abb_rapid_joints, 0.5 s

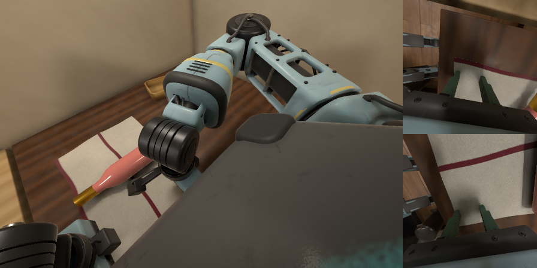R joints 129 31 -100 141 89 -82 20, 303 -103 833, 0 0 -100, 100 -1 0, 44. L joints 122 30 -93 141 87 -88 20, 300 96 833, 0 0 -100, 100 0 0, 44. Torso joints 324. Base. Camera 191 -53 1216, 42 -43 -80, -72 -69 0
T_ROB_R: MoveAbsJ [129.2,31.4,-99.7,141.0,89.0,-81.6,19.8], vmax, fine, tool0;
T_ROB_R: g_MoveTo 43.6;
T_ROB_L: MoveAbsJ [121.9,30.3,-92.9,141.0,86.8,-88.4,20.5], vmax, fine, tool0;
T_ROB_L: g_MoveTo 43.7;
Set_torso [324.2];
Set_base [0.0,0.0,0.0];

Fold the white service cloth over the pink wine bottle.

T_ROB_R: MoveAbsJ [128.9,31.7,-100.0,140.0,88.4,-81.5,18.7], vmax, fine, tool0;
T_ROB_R: g_MoveTo 36.2;
T_ROB_L: MoveAbsJ [121.6,30.7,-93.2,140.2,86.3,-88.3,19.3], vmax, fine, tool0;
T_ROB_L: g_MoveTo 36.0;
Set_base [-0.1,-0.1,0.0];
